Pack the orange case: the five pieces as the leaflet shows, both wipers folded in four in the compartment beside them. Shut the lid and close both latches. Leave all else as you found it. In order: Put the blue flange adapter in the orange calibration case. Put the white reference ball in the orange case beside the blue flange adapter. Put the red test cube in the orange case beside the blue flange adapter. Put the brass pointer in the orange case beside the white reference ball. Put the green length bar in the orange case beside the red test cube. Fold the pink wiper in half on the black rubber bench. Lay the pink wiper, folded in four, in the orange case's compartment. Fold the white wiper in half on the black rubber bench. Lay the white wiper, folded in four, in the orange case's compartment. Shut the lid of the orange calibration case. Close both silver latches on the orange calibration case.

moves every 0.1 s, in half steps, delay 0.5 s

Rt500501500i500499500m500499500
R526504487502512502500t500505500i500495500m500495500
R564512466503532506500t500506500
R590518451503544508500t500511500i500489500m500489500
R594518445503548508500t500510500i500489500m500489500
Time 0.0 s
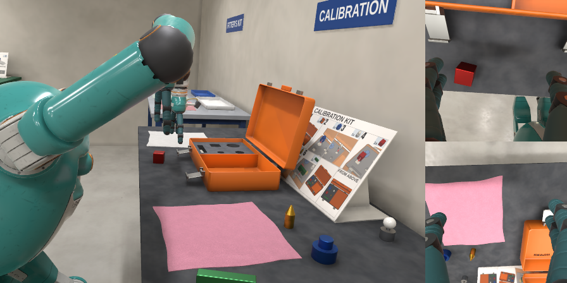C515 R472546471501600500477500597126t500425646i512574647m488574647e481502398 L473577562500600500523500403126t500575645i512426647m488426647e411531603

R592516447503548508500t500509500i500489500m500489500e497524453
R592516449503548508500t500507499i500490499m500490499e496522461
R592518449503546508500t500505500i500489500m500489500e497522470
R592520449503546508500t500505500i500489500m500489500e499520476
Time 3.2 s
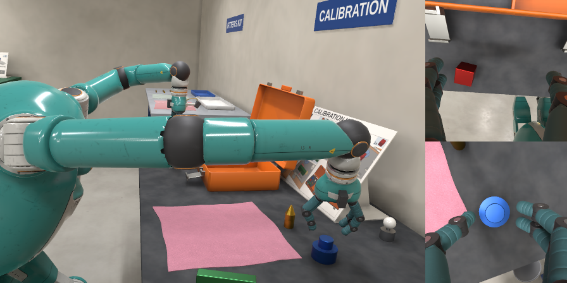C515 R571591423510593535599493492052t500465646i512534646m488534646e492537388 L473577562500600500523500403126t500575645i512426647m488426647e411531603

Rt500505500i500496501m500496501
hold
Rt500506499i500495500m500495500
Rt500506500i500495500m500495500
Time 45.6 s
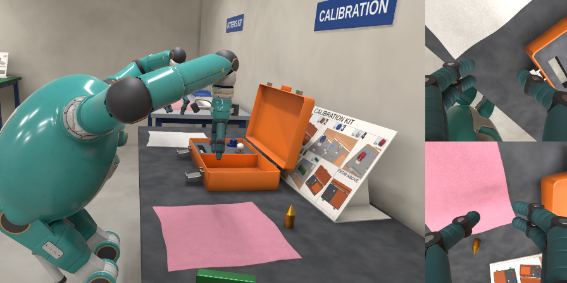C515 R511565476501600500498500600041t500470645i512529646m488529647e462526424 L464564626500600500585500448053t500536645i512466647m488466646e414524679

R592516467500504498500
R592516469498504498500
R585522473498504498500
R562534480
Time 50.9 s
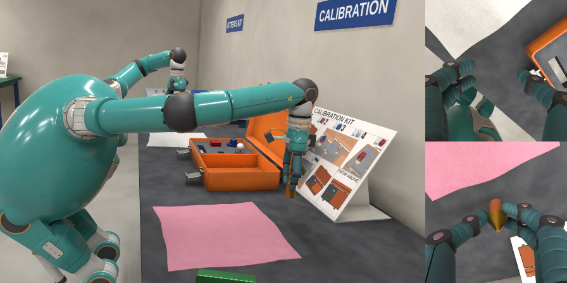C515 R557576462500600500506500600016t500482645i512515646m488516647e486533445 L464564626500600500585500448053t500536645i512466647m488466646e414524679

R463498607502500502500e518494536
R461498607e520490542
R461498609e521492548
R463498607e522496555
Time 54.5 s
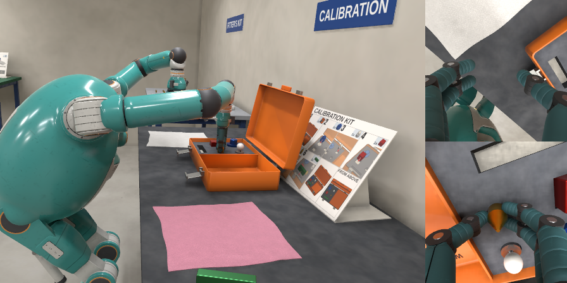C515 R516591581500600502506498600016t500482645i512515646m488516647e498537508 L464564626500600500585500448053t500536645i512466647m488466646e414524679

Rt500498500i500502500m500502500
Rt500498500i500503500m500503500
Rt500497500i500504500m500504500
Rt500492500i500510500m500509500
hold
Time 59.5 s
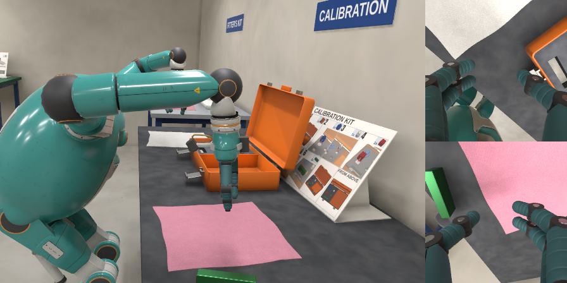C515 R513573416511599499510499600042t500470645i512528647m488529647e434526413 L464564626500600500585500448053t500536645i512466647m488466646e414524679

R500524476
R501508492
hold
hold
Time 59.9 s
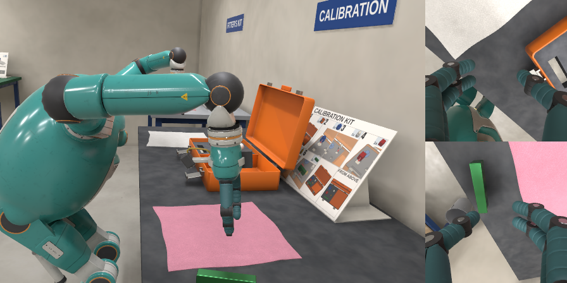C515 R513575391513599499511499599042t500470645i512528647m488529647e435526413 L464564626500600500585500448053t500536645i512466647m488466646e414524679

R498528504e494506497
R497554506e492510495
R499562506
R499560506
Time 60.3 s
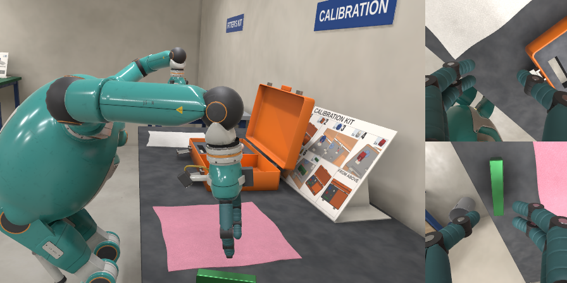C515 R513578386514599498511500599042t500470645i512528647m488529647e436526413 L464564626500600500585500448053t500536645i512466647m488466646e414524679

R498556504500502500500
R498548502
R500528500
R500508500
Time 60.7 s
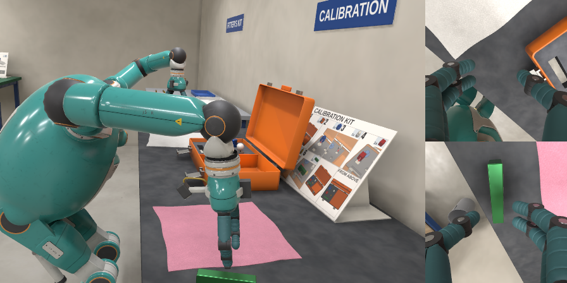C515 R513588387514599498511500599042t500470645i512528647m488529647e435527413 L464564626500600500585500448053t500536645i512466647m488466646e414524679

hold
Rt500504500i500495500m500495500
Rt500505500m500494500
Rt500505500i500495500
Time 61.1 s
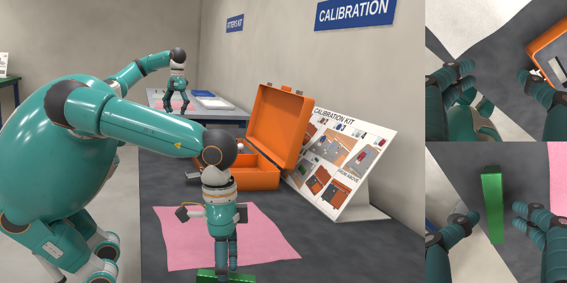C515 R513597388514599498512500599042t500470645i512528647m488529647e435528413 L464564626500600500585500448053t500536645i512466647m488466646e414524679

Rt500505500i500495500m500494500
Rt500505500i500495500m500494500
Rt500505500i500495500m500494500
Rt500505500i500495500m500494500
Rt500505500i500495500m500494500
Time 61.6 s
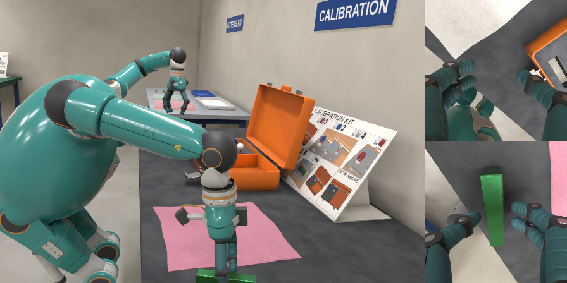C515 R513598388514599498512500599034t500474645i512525647m488525647e435528413 L464564626500600500585500448053t500536645i512466647m488466646e414524679

Rt500499500i500495500m500494500
Rt500499500i500494500m500499499
Rt500505498i500497499m500496498
Rt500513496i500494498m500492497
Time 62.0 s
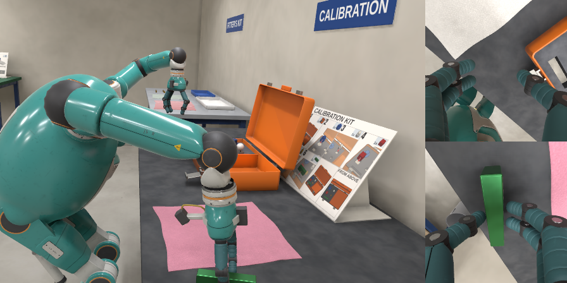C515 R513598388514599498512500599024t500479645i512520647m488519647e435528413 L464564626500600500585500448053t500536645i512466647m488466646e414524679

Rt500519493i500491495m500488495
Rt500518493i500489495m500487495
R500500500i500488495
Rm500486495
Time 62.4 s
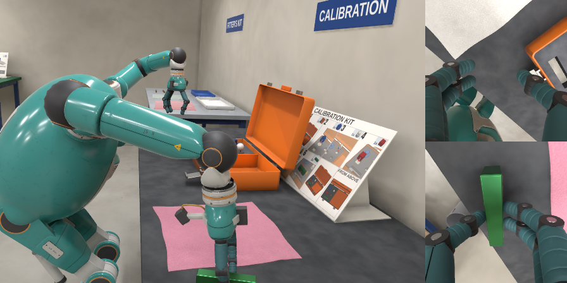C515 R513598388514599498512500599020t500479646i512515647m488516647e435528413 L464564626500600500585500448053t500536645i512466647m488466646e414524679

hold
hold
R500470500
R500440500
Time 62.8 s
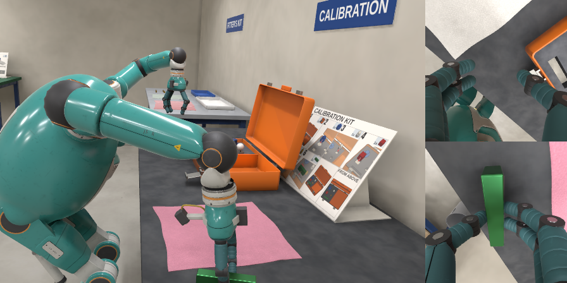C515 R513598388514599498512500599017t500482645i512515646m488515647e435528413 L464564626500600500585500448053t500536645i512466647m488466646e414524679

R500424502
R499422506
R498426520500504500500
R496432542502508500500
R493448568502512500500
R489464589500514500500
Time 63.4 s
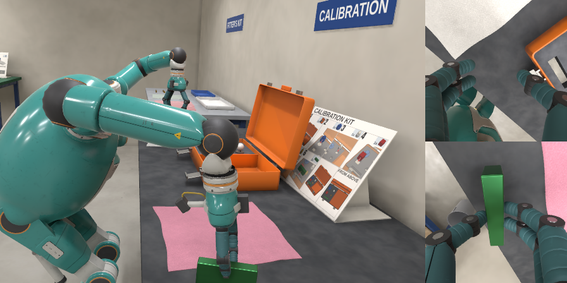C515 R513590388514599498512500599017t500482645i512515646m488515647e434527413 L464564626500600500585500448053t500536645i512466647m488466646e414524679

R487482601500516500500e480500498
R487494607502520500500e488504497
R487498609502520500500
R486500611502520502500
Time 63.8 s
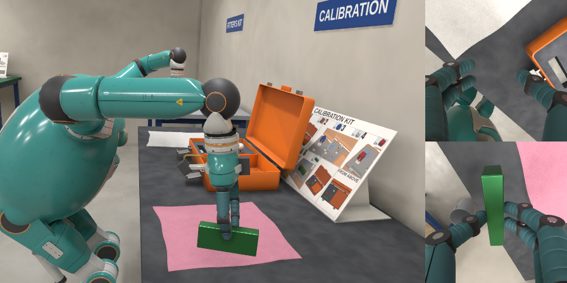C515 R512573397514599498517500598017t500482645i512515646m488515647e431525413 L464564626500600500585500448053t500536645i512466647m488466646e414524679

R486500611502520502500
R486498613502520500500
R484498611502520500500
R484498611502520502500
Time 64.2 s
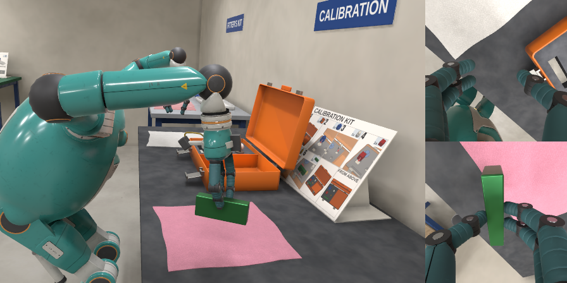C515 R509571417514599495529500596017t500482645i512515646m488515647e428525412 L464564626500600500585500448053t500536645i512466647m488466646e414524679

R487498609502520502500
R487500609502520500500
R486498611502520500500
R486498611500520500500
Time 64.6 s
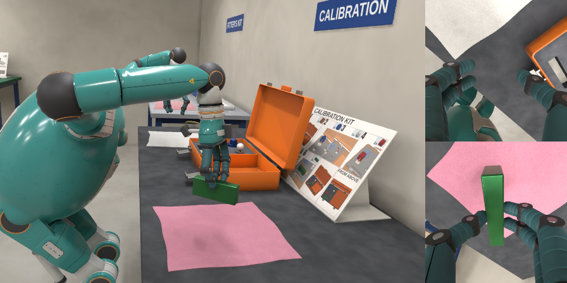C515 R506571441513599493543500590017t500482645i512515646m488515647e432524413 L464564626500600500585500448053t500536645i512466647m488466646e414524679

R487498609500520502500
R487498609502522502500e595504556
R487498609502522500500e590498566
R484498611500520500500e590498578
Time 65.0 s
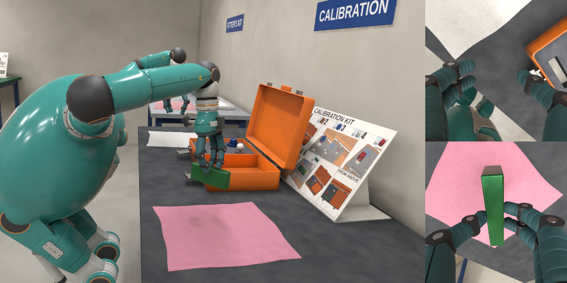C515 R503571465512599492556500583017t500482645i512515646m488515647e444525416 L464564626500600500585500448053t500536645i512466647m488466646e414524679

R485500609500520500500e585500587
R487500609500520500500e577496594
R487498609500520500500
R485498609502520500500
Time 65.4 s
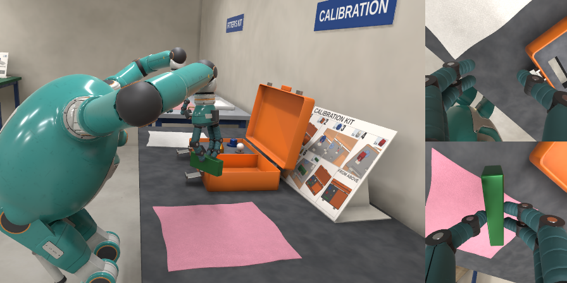C515 R501571489510599490568500573017t500482645i512515646m488515647e465527425 L464564626500600500585500448053t500536645i512466647m488466646e414524679

R485498609502520500500e542480603
R487498609500520500500e529468608
R487498609500520500500e521474607
R487500607500520500500e515486606
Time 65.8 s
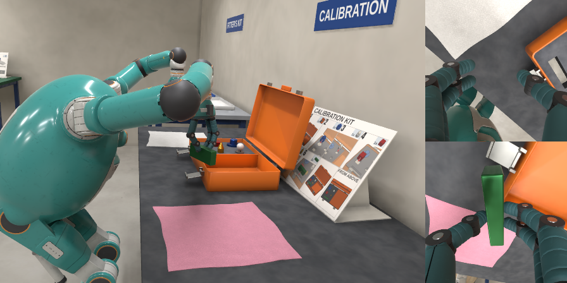C515 R498571514509599488578500562017t500482645i512515646m488515647e484527445 L464564626500600500585500448053t500536645i512466647m488466646e414524679

R487498607500520500500e509492609
R487498609502518500500e501494609
R487498607502518498500e491492606
R485500609502520498500
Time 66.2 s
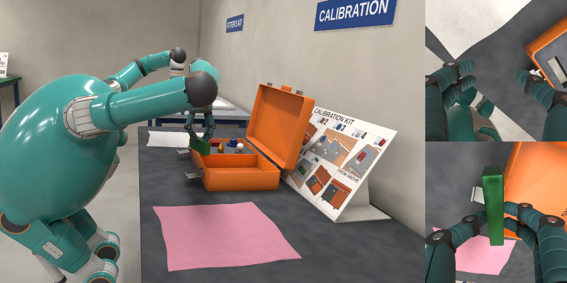C515 R495571538507599487587500550017t500482645i512515646m488515647e494523469 L464564626500600500585500448053t500536645i512466647m488466646e414524679

R487500601502518500500
R488504593500516500500
R490516577500514498500
R492524555502510498500
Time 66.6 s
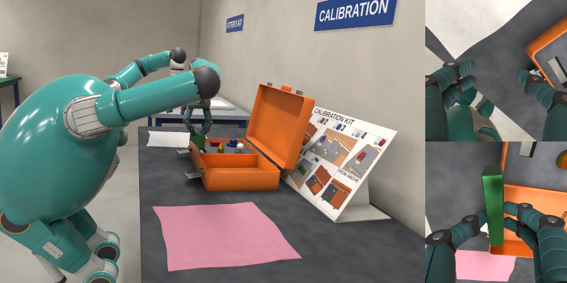C515 R492571562504599487593501536017t500482645i512515646m488515647e496521493 L464564626500600500585500448053t500536645i512466647m488466646e414524679

R497518530
hold
hold
hold
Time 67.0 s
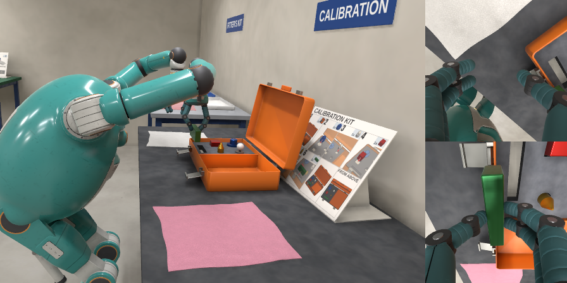C515 R489572584503599486597501523017t500482645i512515646m488515647e492521516 L464564626500600500585500448053t500536645i512466647m488466646e414524679

hold
hold
R518508502506500501500
R534520504514500503500
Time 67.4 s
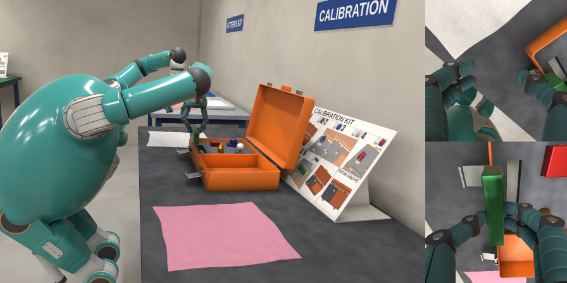C515 R489575589503599487598500520017t500482645i512515646m488515647e490523523 L464564626500600500585500448053t500536645i512466647m488466646e414524679

R540524504516500504500e517518472
R536524506514500503500e512514477
R522518504510500501500
R506516503
R500514500
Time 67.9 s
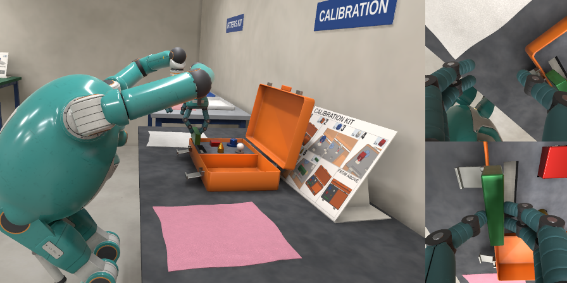C515 R492578590502600491598500520017t500482645i512515646m488515647e491526521 L464564626500600500585500448053t500536645i512466647m488466646e414524679

R498512500
R500506496
R501502492
R501500490
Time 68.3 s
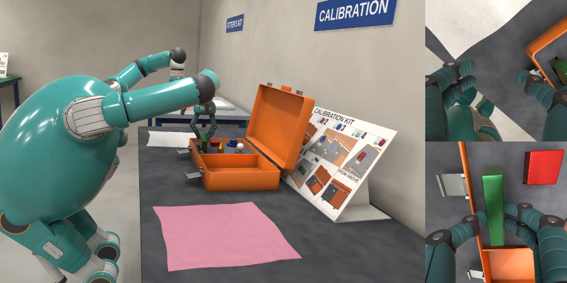C515 R497583591500600499598500520017t500482645i512515646m488515647e494528517 L464564626500600500585500448053t500536645i512466647m488466646e414525679

R501500492498500500500
R500504498490500499500
R500510504482500496500
R499516506484500496500
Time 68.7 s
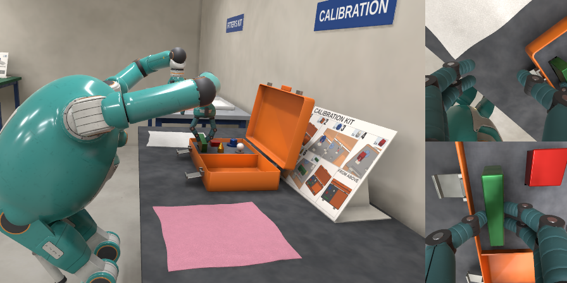C515 R497585590500600499598500520017t500482645i512515646m488515647e494529516 L464564626500600500585500448053t500536645i512466647m488466646e414525679

R500518502490500497500
R500518500494500499500
R500518500496500500500
R500512498
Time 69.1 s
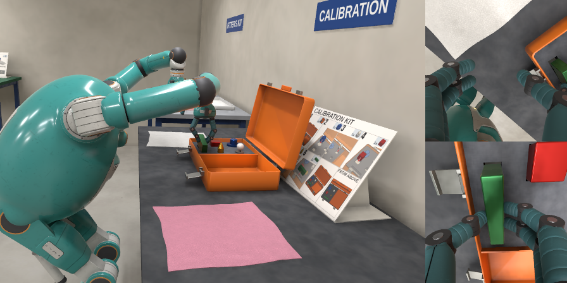C515 R497586590502600492598500520017t500482645i512515646m488515647e493530520 L464564626500600500585500448053t500536645i512466647m488466646e414525679

hold
R502502496498500500500
hold
hold
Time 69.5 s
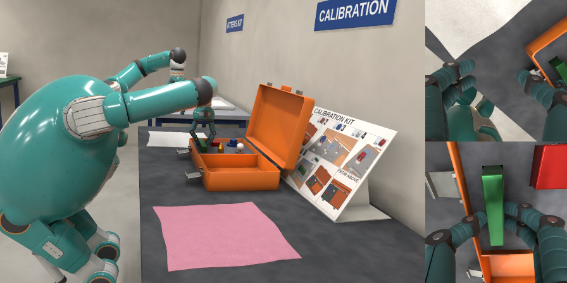C515 R497589590502599488598500520017t500482645i512515646m488515647e492531523 L464564626500600500585500448053t500536645i512466647m488466646e414525679

R502504496t500513496i500491497m500490497
Rt500504499i500497499m500497499
Rt500499500i500501500m500501500
Rt500498500i500502500m500502500
